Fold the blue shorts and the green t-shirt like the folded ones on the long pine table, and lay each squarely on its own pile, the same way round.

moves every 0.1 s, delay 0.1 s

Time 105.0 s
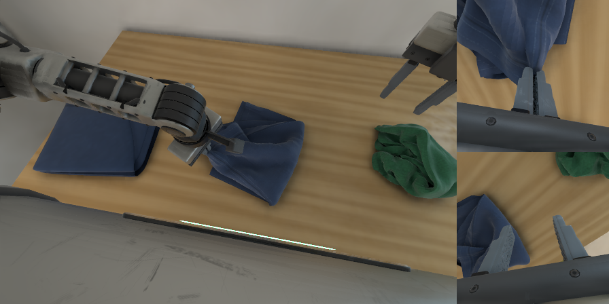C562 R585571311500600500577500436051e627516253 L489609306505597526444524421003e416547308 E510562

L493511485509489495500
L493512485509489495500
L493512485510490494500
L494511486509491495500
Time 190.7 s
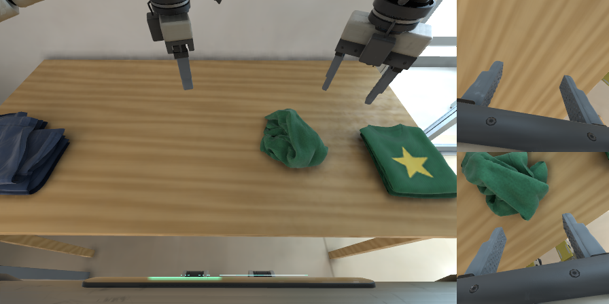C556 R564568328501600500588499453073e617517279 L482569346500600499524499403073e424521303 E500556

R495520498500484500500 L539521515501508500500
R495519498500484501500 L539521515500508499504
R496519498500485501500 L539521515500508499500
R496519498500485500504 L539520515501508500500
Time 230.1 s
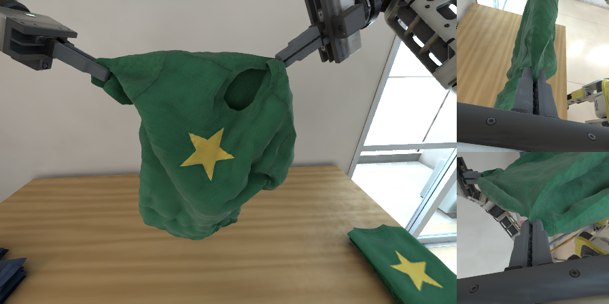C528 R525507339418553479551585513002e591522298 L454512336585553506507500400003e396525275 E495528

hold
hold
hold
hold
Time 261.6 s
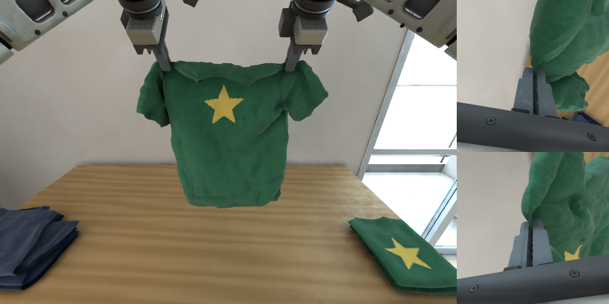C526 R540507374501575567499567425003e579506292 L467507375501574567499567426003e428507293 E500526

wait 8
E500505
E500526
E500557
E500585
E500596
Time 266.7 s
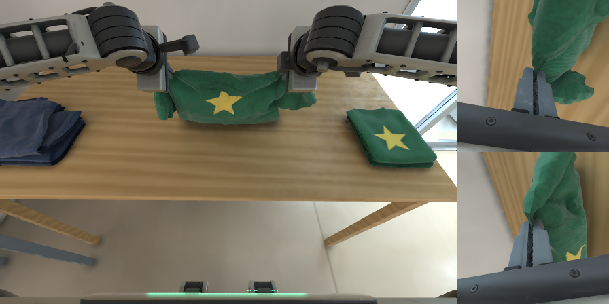C554 R540572357501571571500571429003e606532290 L467572357501570571499571430003e400534289 E500554

R499527470495501500500 L499527469495500500500e494506493
R499527470494501500500 L500527469495500500500
R500527469494500500500 L500527469494500500500
R500527469495500500500 L500527469494500501500
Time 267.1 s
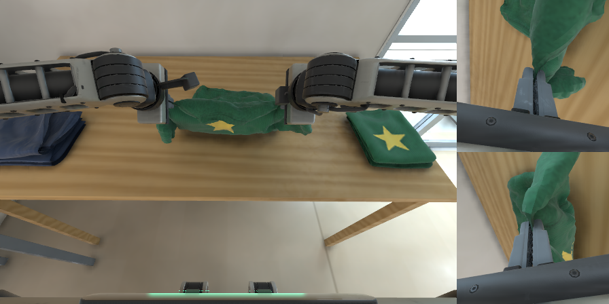C554 R539584344501575566499566425003e608537288 L467584344501575566500566425003e397538286 E500554

R500526469495500500500 L500526469495500501500
R500527468494500500500 L499526468495500500500
R500526468494500500500e501510496 L499526468495500500500
R500525467495500500500e501510496 L500525468495500500500
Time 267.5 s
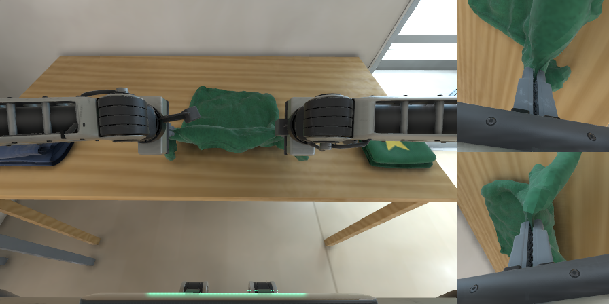C554 R539596330501580560499560420003e610542285 L466596331501580560499560420003e396543283 E500554

R499524467496500500500e501512496 L500524467495500500500
R499523466496500500500 L499523466495500500500
R499522466496500500500 L499522466
R500522466497500500500 L500522466497500500500
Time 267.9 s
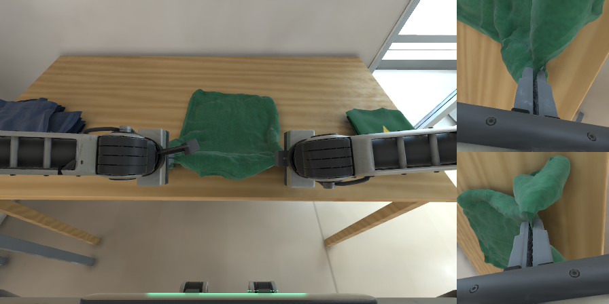C554 R539606316500584555499555416003e610547283 L466606317501584554499554416003e395549280 E500554

R500522467498500500500 L500523467e501514494
R499523469498500500500e496515496 L500524470498500500500
R498523476e490503508 L500522476
R498521482e478480529 L500520482
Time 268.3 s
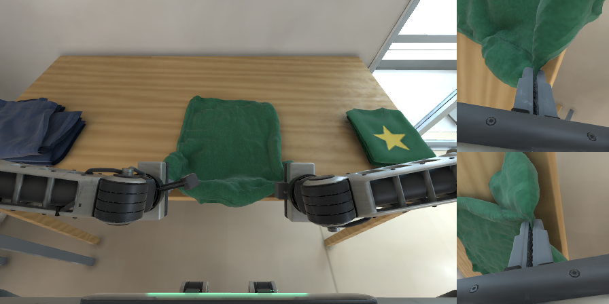C554 R539615302500586552499552414003e609554281 L466616303501586552499552414003e395555277 E500554

R499519485e464463544 L499520485
R502513491e467468534 L499514490
R504506496e483485514 L500506495
hold
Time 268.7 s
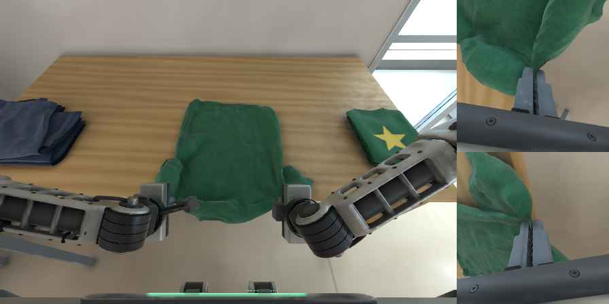C554 R539623296500585552499552415003e598544294 L466623296501586551499551414003e396560275 E500554

hold
hold
R500500500
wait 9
R500506504e495498503 L500506504
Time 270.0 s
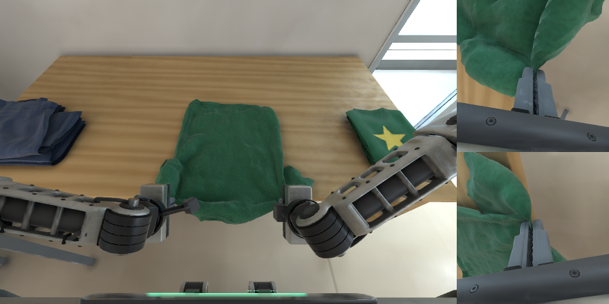C554 R539623295500586551499551414003e597543295 L466623296501586551499551414003e396560275 E500554

R500511507e490496506 L500511507
R500508506e491496505 L500509506
Re498499501
R500500500
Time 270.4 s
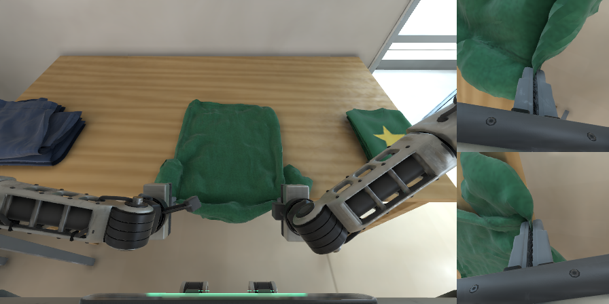C554 R539626297501586551499551414003e594542296 L466627298501586551499551414003e396561275 E500554

hold
hold
hold
hold
R500500500500500500532 L500500500500500500532
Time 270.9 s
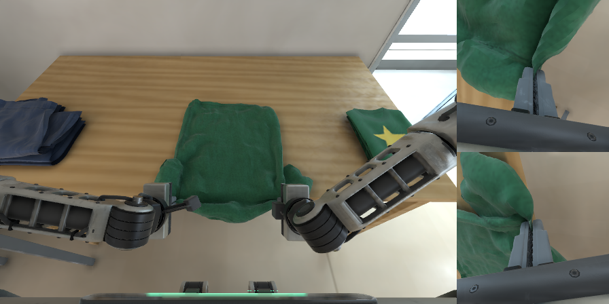C554 R539626297500586551499551414003e594542296 L466626298501586551499551414003e396560275 E500554

hold
hold
hold
hold
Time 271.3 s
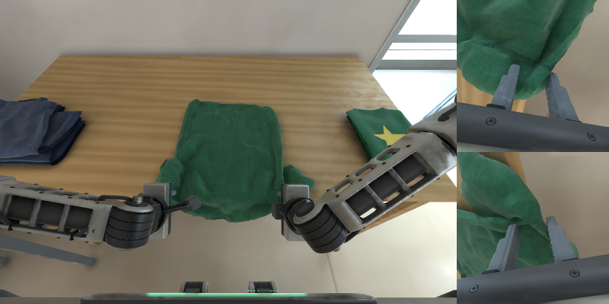C554 R539626297500586551499551414035e594542296 L466626298501586551499551414035e396560275 E500554

hold
hold
hold
hold
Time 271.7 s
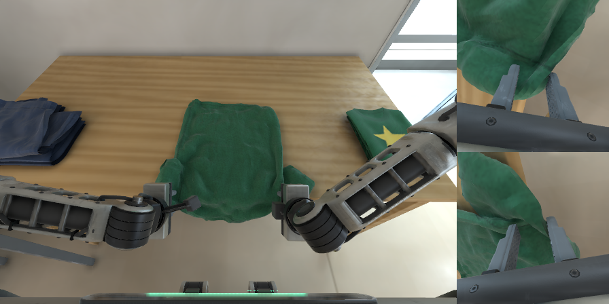C554 R539626297500586551499551414035e594542296 L466626298501586551499551414035e396560275 E500554

R500487499493500500503e512489495 L500486499493500500503
R500473497485500500505e522477490 L500472497485500500505
R500467497482500500500e523469490 L500467497482500500500
R501471497483502501500 L499471497483498500500
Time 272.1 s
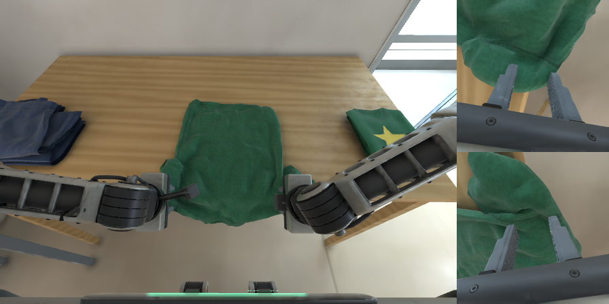C554 R539619297501592539499539408040e599537294 L466619298501592539499539408040e395556277 E500554

R505475500487508501500 L494476500487492499500
R510478503490513502500 L489479504490487499503
R518481507492516502500 L482481509492484498500
R524483510493517502503 L475482513493483498500
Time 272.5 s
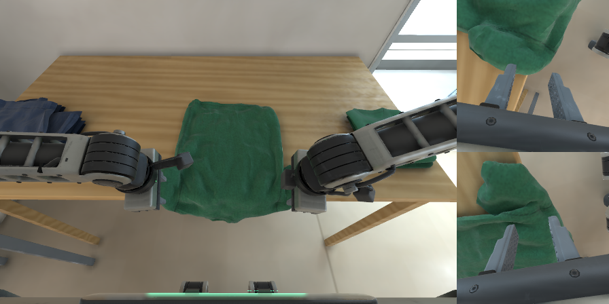C554 R542608297502598522486522403040e606527290 L463609298498598522512522403043e393548279 E500554

R528484512493517502500 L471484516493483498500
R530486514493517502500 L470487518493483498500
R530490514493517502500 L472490517492483498500
R527494512493517501500e514496482 L475493516493483499503
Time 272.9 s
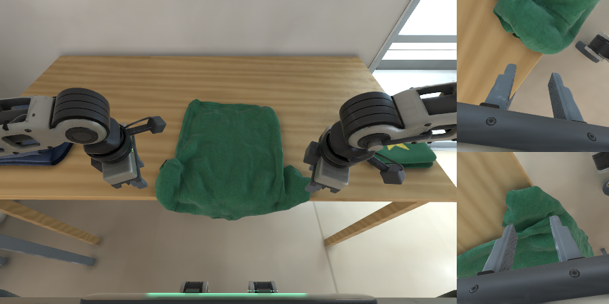C554 R554602303503599511461511409043e617522279 L451602305498599511537511408043e386541272 E500554

R522497511495517501500e508498488 L479497515495484499500
R519500510497518501500e507499490 L483500514497485499500
R517502509498518501500 L486501513498485499500
R516502509499518501500 L488502512499485499500
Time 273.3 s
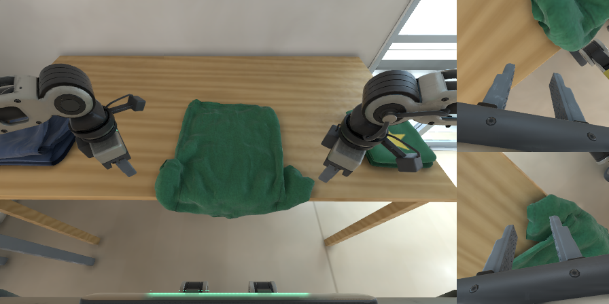C554 R563601307502600503439504421043e621522273 L442601312498600503558504418046e384539269 E500554

R515502509499518501500 L489503511499485499500
R514502509499518501500 L489502512499485499500
R514502509499518501500 L489502512499485499500
R514501508499517501500 L490502511499486499500
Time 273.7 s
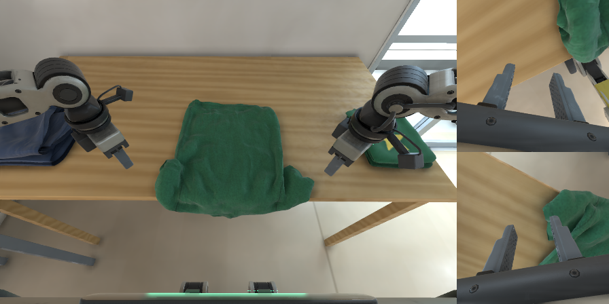C554 R570602311501600501420501440043e623523270 L437602317499600501574501433046e384539269 E500554

R509501505499511501500 L494501507499491499500
hold
R500500500
hold
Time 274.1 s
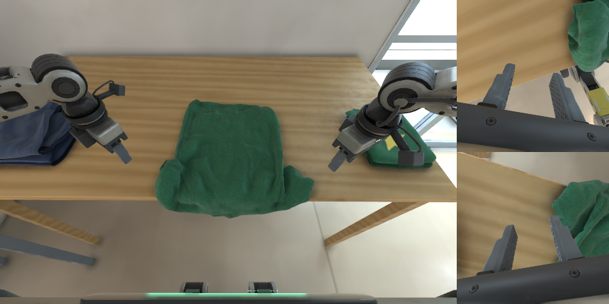C554 R573603313500600500413500451043e624524268 L435603319500600500581500442046e384540269 E500554

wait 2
R501500498 L499500500 B501500502
R502500495 L498500499500499500500 B503500505
R502500493500501500500 L497500498 B505500508
R503500491 L496500497500499500500 B507500511
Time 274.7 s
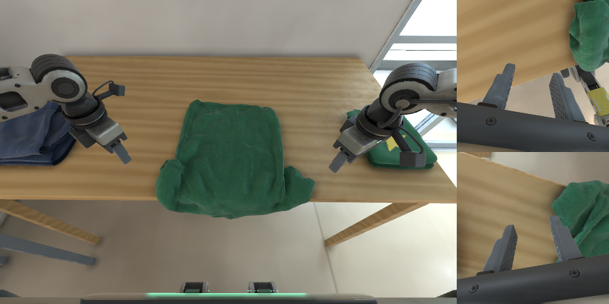C554 R573602312500600500413500451043e625524267 L435603319500600500581500442046e384540269 E500554

R505500488500502500500 L495500497500498500500 B509500514
R506500485500502500500 L494500497 B511500517
R507500482500502500500 L495500497500499500500 B512500520
R509500480500503500500 L496500497500499500500 B513500521
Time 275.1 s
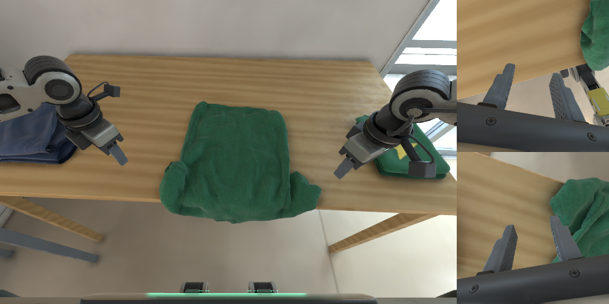C554 R575602307500600500412500453043e627525262 L433603318500600500583500444046e383539267 E500554

R510500478500503500500 L497500497 B514501522
R511500477500504500500 L498500498 B514501522
R511500476499504500500 L498500499 B514500523
R511500475499504500500 L499500499 B513500522
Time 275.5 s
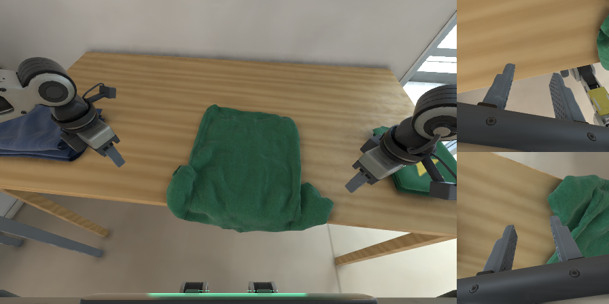C554 R579602298500600501409500458043e631527251 L432603317500600500583500445046e382539265 E500554

R511501476500504500500 L501500500 B513500521
R510501477500504500500 B512500519
R509500479500504500500 L502500501 B511500518
R509500481500504500500 L503500502 B509500515
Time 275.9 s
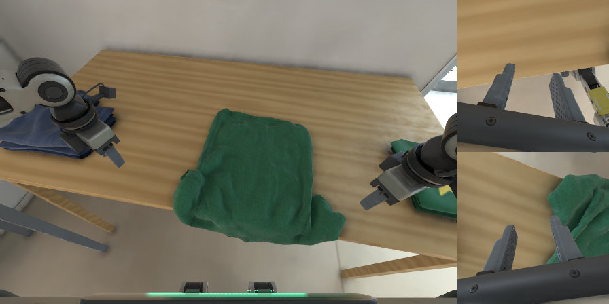C554 R584603287500600500407500463043e634530238 L432603316500600500583500444046e382539265 E500554

R507500483500503499500 L503500503500501500500 B507500512
R506500486500502499500e498507480 L503500503 B505500509
R505500490500502500500e498506484 L504500503500501500500 B503500505
R504500494500502500500e499504488 L505499504500502500500
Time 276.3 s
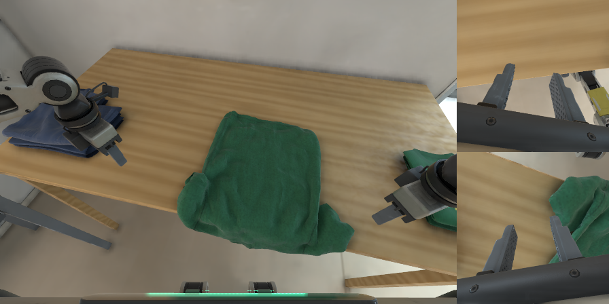C554 R587602280500600500405501467043e633532227 L433603317500600500583500444046e382539266 E500554

R503500495499502500500e499503493 L506499504
R502500497 L504500503
R501500499
hold
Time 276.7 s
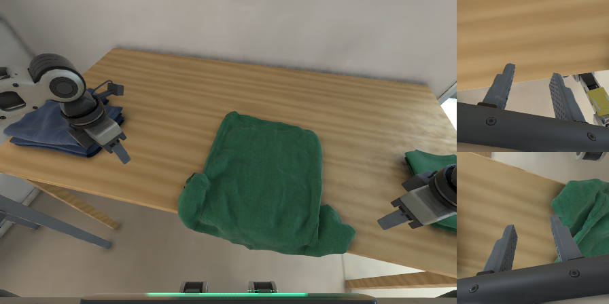C554 R588602278500600500405500470043e633533223 L435602319500600500582500442046e384540269 E500554

L501500500
hold
L500500500500501500500
hold
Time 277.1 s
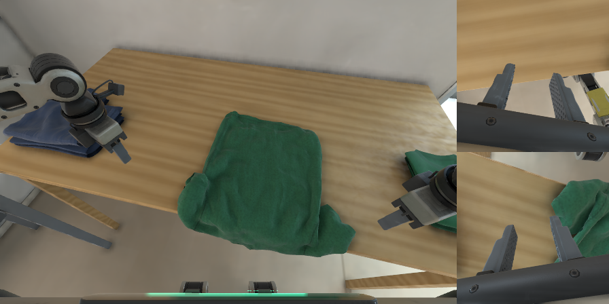C554 R588602278500600500405500470043e633533223 L435602319500600500582500442046e384540269 E500554

R500500499 L500500500
R500500500 L500500500
E491506
E472519
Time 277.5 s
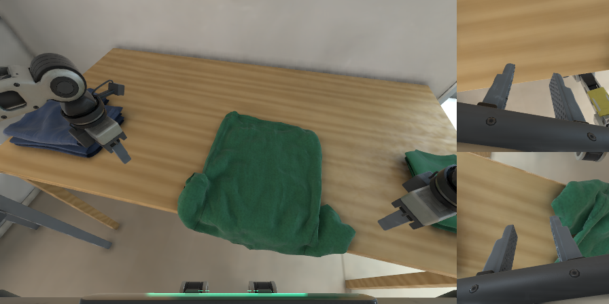C554 R588602278500600500405500470043e633533223 L435602319500600500581500442046e384540269 E500554

E454531
E450533
hold
hold
